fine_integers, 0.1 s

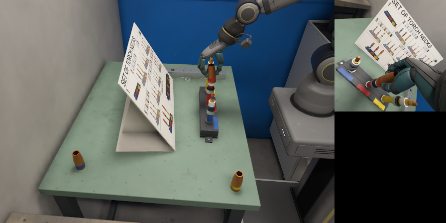R 424 1 180, -14 -1 -99, 99 1 -14, 21, tips 13 23 104, 21 56 105, 5 57 105. Base. Camera 506 747 627, 7 -76 -64, -100 -9 0
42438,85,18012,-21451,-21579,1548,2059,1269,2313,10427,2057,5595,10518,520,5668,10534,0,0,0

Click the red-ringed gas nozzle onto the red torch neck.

42095,97,17389,-22048,-22184,168,563,1463,3938,9993,1923,4807,10313,498,4772,10224,-4,1,1
